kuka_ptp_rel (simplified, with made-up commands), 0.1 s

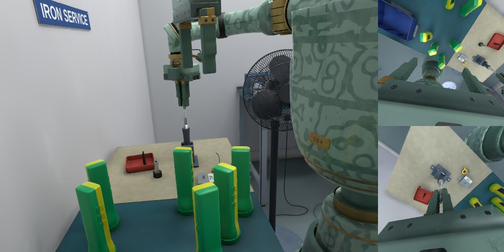R joints 92 81 -92 127 119 -104 -136, 353 -359 213, 0 0 -100, -57 82 0, 9. L joints 121 8 -98 92 147 -103 113, 411 -26 359, 0 0 -100, 0 -100 0, 110. Torso joints 369. Base. Camera 564 434 400, -26 -92 -31, -95 29 -7

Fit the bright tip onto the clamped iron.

R: PTP_REL {A1 -0.42, A2 -0.05, A3 -0.15, A4 -0.06, A5 -0.65, A6 0.56, A7 -0.23}
R: GRIP(0.0)
